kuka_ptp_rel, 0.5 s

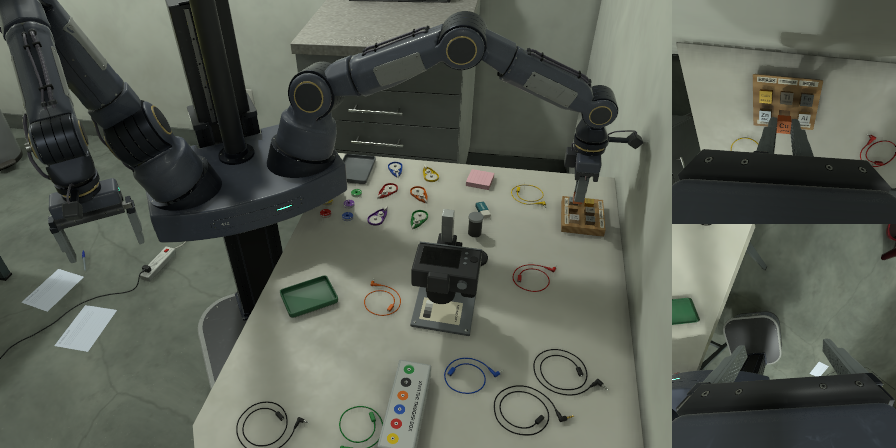R joints 4 0 -4 120 -23 60 4, 329 -299 251, 0 0 -100, 0 -100 0, 110. L joints 50 53 -15 47 1 63 -4, 382 707 73, 0 1 -100, 81 -59 -1, 19. Torso joints 522. Base. Camera 1238 -120 923, -74 21 -64, 33 94 -8

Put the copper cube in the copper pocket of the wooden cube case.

L: PTP_REL {A1 -3.03, A2 -0.51, A3 -2.69, A4 7.29, A5 -2.72, A6 -10.16, A7 3.29}
L: GRIP(0.0)
